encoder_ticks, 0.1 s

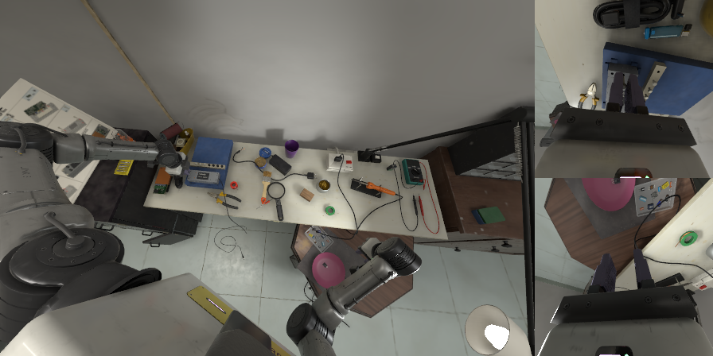R joints 3 -9 15 115 -11 -115 2, 384 -277 169, 0 0 -100, 35 94 0, 30. L joints 33 81 -85 98 70 -42 -39, 294 539 107, 0 0 -100, 90 44 1, 8. Torso joints 493. Base. Head 32 68. Camera 208 30 867, 32 20 -93, 53 -85 0
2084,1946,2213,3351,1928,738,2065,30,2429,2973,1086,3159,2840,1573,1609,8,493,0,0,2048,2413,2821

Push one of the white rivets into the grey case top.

2084,1946,2213,3351,1928,738,2065,30,2413,2983,1079,3190,2807,1586,1648,0,493,0,0,2048,2411,2820
